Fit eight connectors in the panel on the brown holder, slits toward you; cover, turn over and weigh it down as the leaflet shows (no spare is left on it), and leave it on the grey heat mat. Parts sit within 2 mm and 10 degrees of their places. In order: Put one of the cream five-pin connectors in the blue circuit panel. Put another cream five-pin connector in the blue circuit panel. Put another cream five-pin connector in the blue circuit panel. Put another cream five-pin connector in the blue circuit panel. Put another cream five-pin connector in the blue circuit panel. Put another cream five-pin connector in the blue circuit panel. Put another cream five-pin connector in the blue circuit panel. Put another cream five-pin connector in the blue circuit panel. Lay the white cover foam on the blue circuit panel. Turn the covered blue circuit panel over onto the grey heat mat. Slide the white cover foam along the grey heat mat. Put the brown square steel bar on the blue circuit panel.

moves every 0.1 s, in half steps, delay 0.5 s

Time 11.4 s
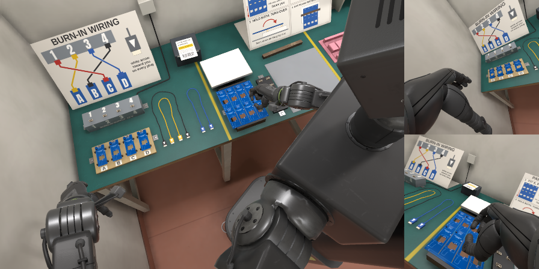C565 R530701375461592496462488592004t515527590i515552591m505536562r492533556l482533550e629669341 L422643278500600500576500435081t513510603i518411604m503410605r489410602l476412586e471586196

R566504511512504481500
R548502508508502486500
R530500505505502491500
hold
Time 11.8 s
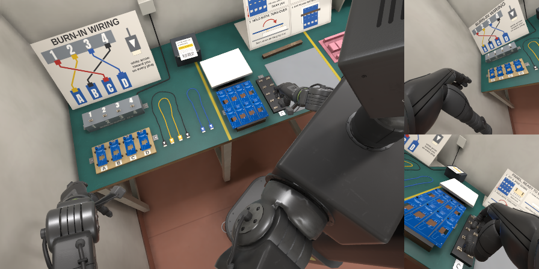C565 R553706379481598509466485593004t515527590i515552591m505536562r492533556l482533550e640659332 L422643278500600500576500435081t513510603i518411604m503410605r489410602l476412586e471586196

hold
R502500501501500498500
hold
hold
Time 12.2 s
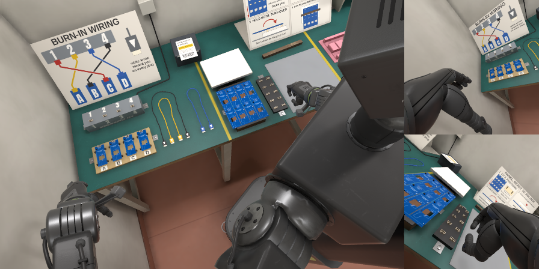C565 R564707381492598516466482592004t515527590i515552591m505536562r492533556l482533550e645652328 L422643278500600500576500435081t513510603i518411604m503410605r489410602l476412586e471586196

hold
hold
R500502500
hold
R499502502
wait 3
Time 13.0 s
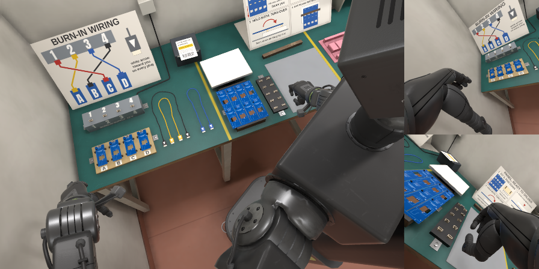C565 R565707381494598517466482592004t515527590i515552591m505536562r492533556l482533550e646651328 L422643278500600500576500435081t513510603i518411604m503410605r489410602l476412586e471586196

R492524498492500498500
R483548495487500496500
R474576495481500494500
R473586500479500494500
R482576511483500495500
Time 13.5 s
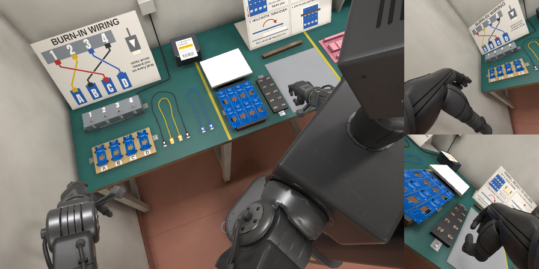C565 R565707381494598517466482592004t515527590i515552591m505536562r492533556l482533550e646652328 L422643278500600500576500435081t513510603i518411604m503410605r489410602l476412586e471586196

R496556522
R503532518
hold
hold
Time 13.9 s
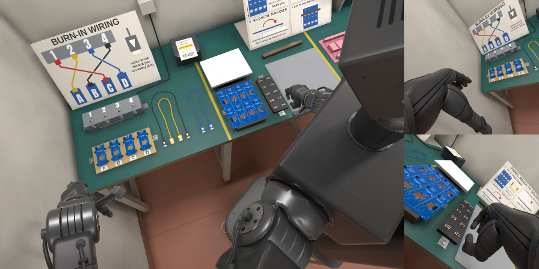C565 R562714380496599510466489593004t515527590i515552591m505536562r492533556l482533550e642656329 L422643278500600500576500435081t513510603i518411604m503410605r489410602l476412586e471586196

hold
hold
R501500502
R503502505
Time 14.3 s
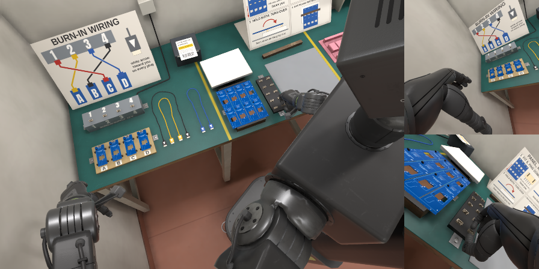C565 R560725383499600503466497594004t515527590i515552591m505536562r492533556l482533550e638662333 L422643278500600500576500435081t513510603i518411604m503410605r489410602l476412586e471586196

R504506509
R504508509
R502506509
R502504507
R503504505
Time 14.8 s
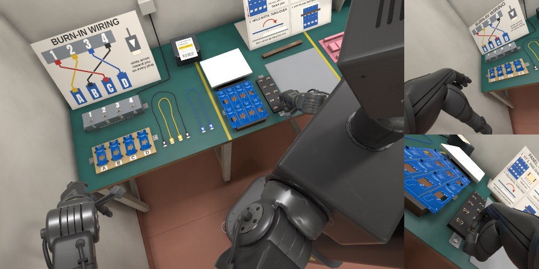C565 R561726383498600503466497594004t515527590i515552591m505536562r492533556l482533550e638662334 L422643278500600500576500435081t513510603i518411604m503410605r489410602l476412586e471586196

R503504503
R503504503
R503504503
R503504505
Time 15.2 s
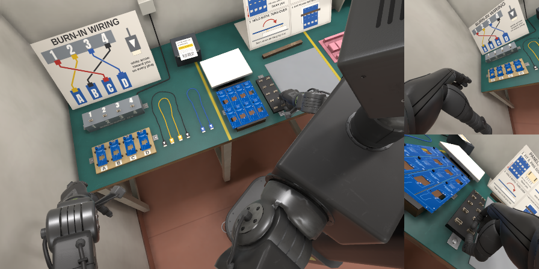C565 R561727384498600503466497594004t515527590i515552591m505536562r492533556l482533550e638662335 L422643278500600500576500435081t513510603i518411604m503410605r489410602l476412586e471586196

hold
R501504504
R501504502
R501504502
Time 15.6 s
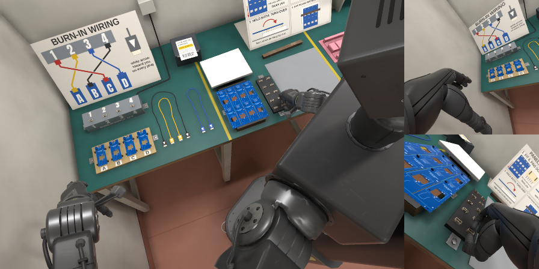C565 R561727385498600503466497594004t515527590i515552591m505536562r492533556l482533550e637662335 L422643278500600500576500435081t513510603i518411604m503410605r489410602l476412586e471586196

R503504503e502498509
hold
R503504503
R503504505
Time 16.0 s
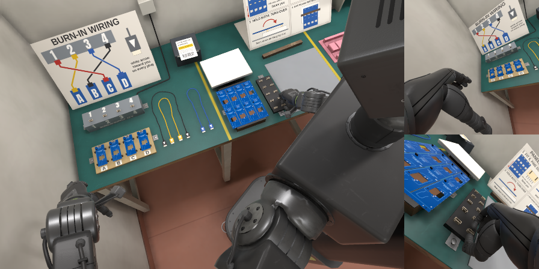C565 R561728386498600503466497594004t515527590i515552591m505536562r492533556l482533550e637662335 L422643278500600500576500435081t513510603i518411604m503410605r489410602l476412586e471586196

hold
R501502504
R501502502
R503504503
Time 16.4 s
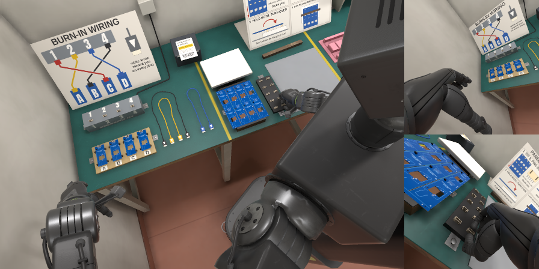C565 R561729386498600503466497594004t515527590i515552591m505536562r492533556l482533550e637662336 L422643278500600500576500435081t513510603i518411604m503410605r489410602l476412586e471586196

R503504503
R503504505
R501504504
R503504505
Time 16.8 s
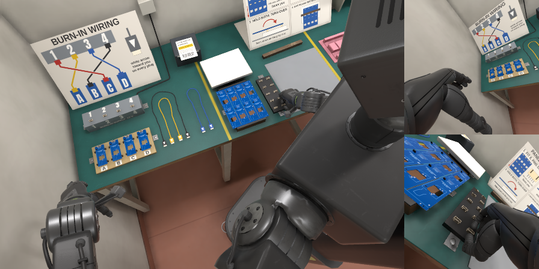C565 R562729387498600503466497594004t515527590i515552591m505536562r492533556l482533550e637662337 L422643278500600500576500435081t513510603i518411604m503410605r489410602l476412586e471586196

R503506505
R502500501
Ri500501501
R501500498
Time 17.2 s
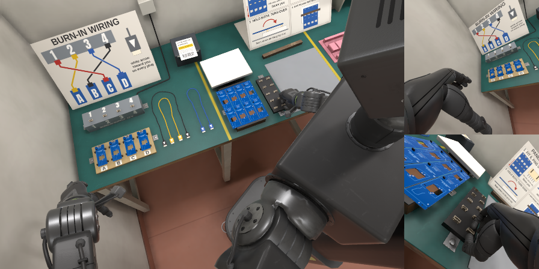C565 R562730387498600503466497594004t515527590i515552591m505536562r492533556l482533550e637662337 L422643278500600500576500435081t513510603i518411604m503410605r489410602l476412586e471586196

hold
Rt499499501
hold
hold
R501502498501500498500
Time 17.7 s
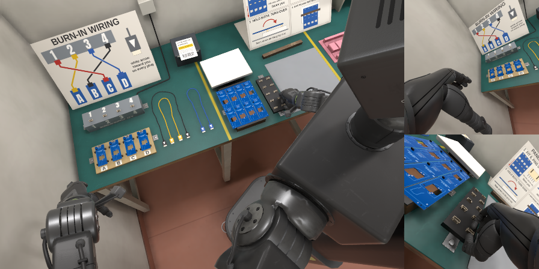C565 R562730387498600503466497594004t515527590i515552591m505536562r492533556l482533550e637662337 L422643278500600500576500435081t513510603i518411604m503410605r489410602l476412586e471586196

R501504498t500504500i500495500
hold
Rt501504500
Rt501503500i501496500
Rt500498500i500500501
Rt500500499i500498499m500500499r500500499l500500499
Rt500502498i500497498m500500497r500500497l501500498
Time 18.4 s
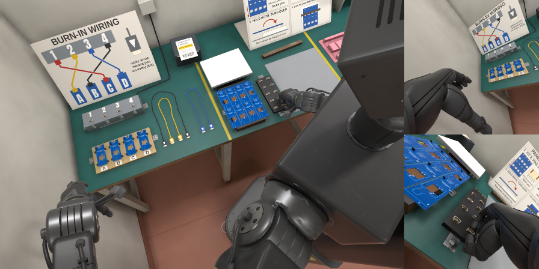C565 R562730387499600503466497594003t514528590i515551592m505536562r492533556l482533550e637662337 L422643278500600500576500435081t513510603i518411604m503410605r489410602l476412586e471586196

Rt501503499
R502494499t501503499m500500497r500500497l501500498
R502482499m500500497l500500498
R496464501498490499500r500500498l500500498
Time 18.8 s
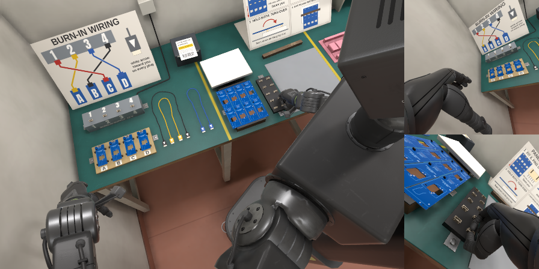C565 R562730387499600503466497594000t514531590i516547591m505536562r492533556l482533550e637663337 L422643278500600500576500435081t513510603i518411604m503410605r489410602l476412586e471586196

R485446500495474496500i500496499m500500497r500500498l500500498
R470444502491446489500r500500498
R452456500486416483500t500503499r500501498l500501498
R439468501481394480500i501496498m500501499
